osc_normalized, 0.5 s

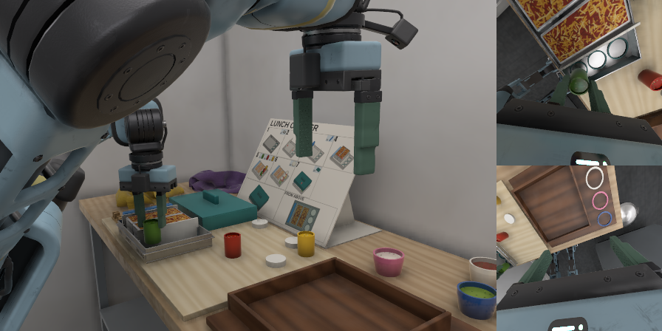R 481 -307 295, 0 0 -100, 0 -100 0, 110. L 339 160 92, 0 1 -100, 82 -57 0, 36. Base. Camera 214 -699 380, 38 90 -20, 92 -39 -3

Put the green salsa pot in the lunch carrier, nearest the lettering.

[0.000, 0.000, 0.000, 0.000, 0.000, 0.000, -1.00, -0.008, 0.000, -0.040, 0.000, 0.000, 0.000, 0.41, 0.000, 0.000, 0.000]
